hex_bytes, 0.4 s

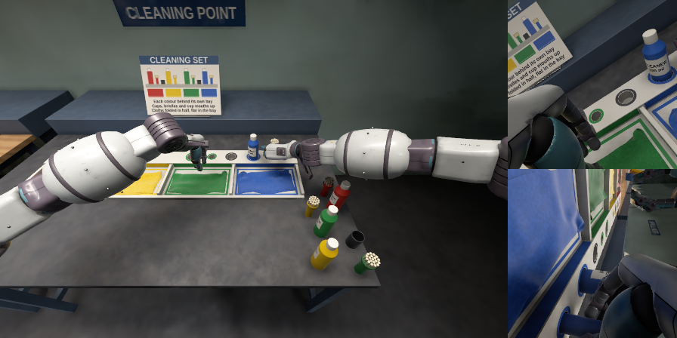R 94 551 660, 0 55 84, -100 -1 0, 21, tips 22 36 153, 30 77 154, 7 79 154. L -211 499 517, 0 100 0, 1 0 -100, 19, tips 21 -38 154, 30 -78 155, 6 -78 155. Base. Head 0 46. Camera 635, 0 72 70, 100 0 0

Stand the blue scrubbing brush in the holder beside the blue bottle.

86A7FA844800800800F1E800800800800800800800800800800800800800800800D66800800800800800800800800800800800800800800
